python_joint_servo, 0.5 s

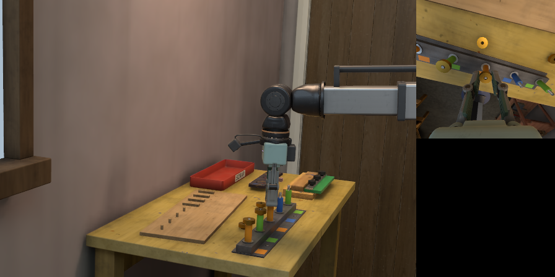R joints -7 86 137 137 0 -86 168, 778 87 852, 0 0 -100, 33 -94 0, 24. Torso joints 637. Camera 415 1450 1220, 35 -92 -17, -93 -37 4
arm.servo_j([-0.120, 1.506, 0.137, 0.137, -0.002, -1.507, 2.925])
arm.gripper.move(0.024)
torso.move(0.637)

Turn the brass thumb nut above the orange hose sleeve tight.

arm.servo_j([-0.121, 1.506, 0.137, 0.137, -0.002, -1.506, 2.508])
arm.gripper.move(0.035)
